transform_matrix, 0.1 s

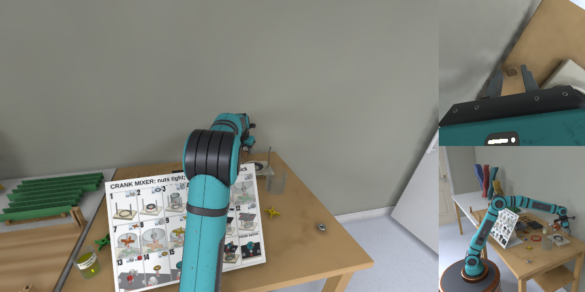R 951 -158 842, 36 -21 -91, -50 -86 0, 38. Base. Camera -37 -81 1393, 88 7 -47, 7 -100 -1
matrix: 0.784 -0.504 0.363 0.951 -0.459 -0.864 -0.208 -0.158 0.419 -0.004 -0.908 0.842; gripper: 0.038
base: 0.000 0.000 0.000

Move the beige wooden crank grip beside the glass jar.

matrix: 0.783 -0.504 0.364 0.950 -0.459 -0.864 -0.208 -0.158 0.419 -0.004 -0.908 0.830
